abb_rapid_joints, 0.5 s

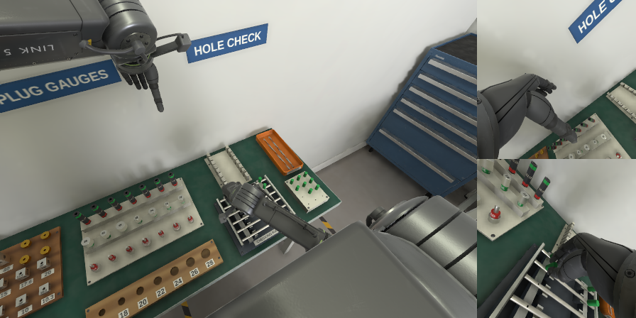R joints -6 22 -23 110 -3 -63 31, 431 -175 887, 1 -4 -100, 100 2 1, 5, tips 12 29 104, 18 48 105, 3 47 105, -8 34 55, -18 33 50. L joints 120 5 -110 84 -95 69 -99, 562 -64 1278, 0 0 -100, -100 0 0, 81, tips 13 10 103, 18 -89 104, 3 -90 105, -11 -90 102, -24 -88 86. Torso joints 893. Base. Head -29 52. Camera 120 -37 1557, 54 -30 -79, -48 -88 0
T_ROB_R: MoveAbsJ [-5.6,21.9,-23.5,110.3,-3.0,-63.3,30.8], vmax, fine, tool0;
T_ROB_R: g_MoveTo 5.3;
T_ROB_R: Set_thumb [12.1,29.2,104.2];
T_ROB_R: Set_index [17.6,47.6,105.0];
T_ROB_R: Set_middle [3.0,46.6,105.5];
T_ROB_R: Set_ring [-8.0,33.9,55.4];
T_ROB_R: Set_little [-18.2,33.3,49.6];
T_ROB_L: MoveAbsJ [120.2,5.4,-110.1,84.4,-95.2,68.9,-98.8], vmax, fine, tool0;
T_ROB_L: g_MoveTo 80.6;
T_ROB_L: Set_thumb [12.7,10.3,103.3];
T_ROB_L: Set_index [17.7,-89.0,104.2];
T_ROB_L: Set_middle [3.3,-89.5,105.2];
T_ROB_L: Set_ring [-10.5,-90.1,102.1];
T_ROB_L: Set_little [-23.7,-87.9,85.7];
Set_torso [893.1];
Set_base [0.0,0.0,0.0];
Set_head [-28.6,51.6];

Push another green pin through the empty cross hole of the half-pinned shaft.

T_ROB_R: MoveAbsJ [-5.6,21.9,-23.5,110.2,-3.1,-63.2,30.8], vmax, fine, tool0;
T_ROB_R: g_MoveTo 5.5;
T_ROB_R: Set_thumb [13.1,29.2,104.2];
T_ROB_R: Set_index [17.6,47.6,106.0];
T_ROB_R: Set_middle [3.0,46.5,105.4];
T_ROB_R: Set_ring [-8.1,34.3,55.4];
T_ROB_R: Set_little [-18.0,33.3,49.2];
Set_base [-0.1,-0.1,0.0];
